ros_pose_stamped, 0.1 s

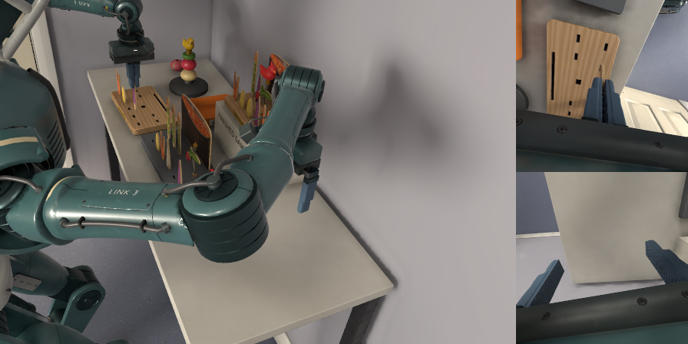R 468 -293 240, 0 0 -100, 0 100 0, 110. L 436 358 147, -1 -1 -100, -100 8 1, 3. Base. Camera 15 -776 783, 49 61 -62, 82 -56 10
right_pose: {position: {x: 0.4680, y: -0.2925, z: 0.2398}, orientation: {x: 0.000, y: 1.000, z: 0.001, w: 0.000}}
right_gripper: {position: 0.1100}
left_pose: {position: {x: 0.4361, y: 0.3579, z: 0.1472}, orientation: {x: 0.676, y: -0.736, z: -0.001, w: 0.005}}
left_gripper: {position: 0.0031}
base: {forward: 0.0000, left: 0.0000, turn_left: 0.000}

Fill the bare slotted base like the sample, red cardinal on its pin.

right_pose: {position: {x: 0.4681, y: -0.2927, z: 0.2399}, orientation: {x: 0.000, y: 1.000, z: 0.000, w: 0.000}}
left_pose: {position: {x: 0.4361, y: 0.3743, z: 0.1240}, orientation: {x: 0.678, y: -0.735, z: -0.004, w: 0.003}}
left_gripper: {position: 0.0001}
base: {forward: -0.0001, left: 0.0003, turn_left: 0.000}
